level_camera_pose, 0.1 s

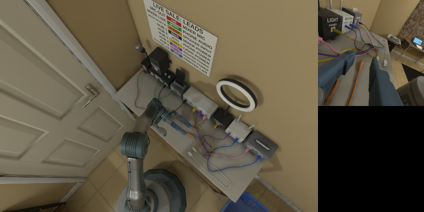R 2 1136 274, 72 34 -61, -61 -12 -78, 40. Base. Camera 2046, -13 92 37, 99 14 0
R500784318572534439439488422040 B500500500

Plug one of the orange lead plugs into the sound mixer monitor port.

R502785318572533439439489422017
